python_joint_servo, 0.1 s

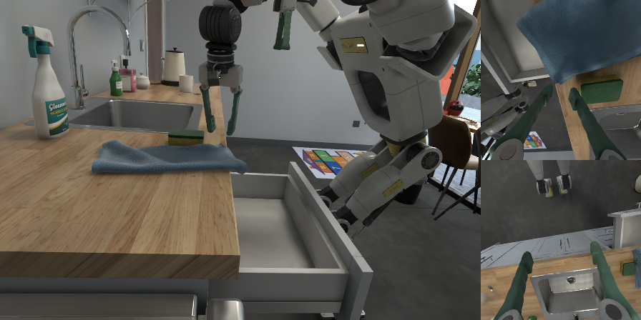R joints 163 3 -91 99 -83 42 -172, 433 6 1194, 0 0 -100, 0 100 0, 124. L joints 141 39 -124 69 -74 34 9, 651 407 972, -7 -20 -98, 94 -34 0, 36. Torso joints 405. Camera 677 1176 1164, -10 -93 -34, -99 8 8
right.servo_j([2.852, 0.049, -1.595, 1.720, -1.455, 0.731, -3.003])
right.gripper.move(0.124)
left.servo_j([2.466, 0.673, -2.158, 1.204, -1.293, 0.591, 0.164])
left.gripper.move(0.036)
torso.move(0.405)

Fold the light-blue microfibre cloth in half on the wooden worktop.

left.servo_j([2.438, 0.679, -2.160, 1.213, -1.260, 0.575, 0.176])
